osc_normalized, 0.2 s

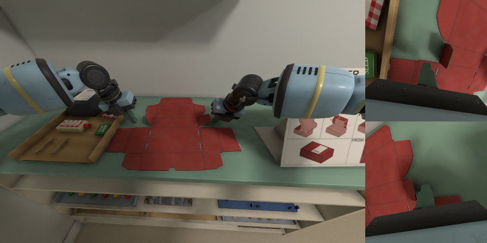R 654 -121 26, 40 24 -88, 4 -97 -25, 0. L 608 223 50, 18 -26 -95, 6 -96 27, 0. Base. Camera 223 4 380, 76 4 -65, 5 -100 0

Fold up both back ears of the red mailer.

[0.003, 0.082, 0.029, 0.178, 0.004, 0.001, 1.00, 0.142, -0.011, -0.023, -0.142, -0.052, 0.010, 1.00, 0.000, 0.000, 0.000]
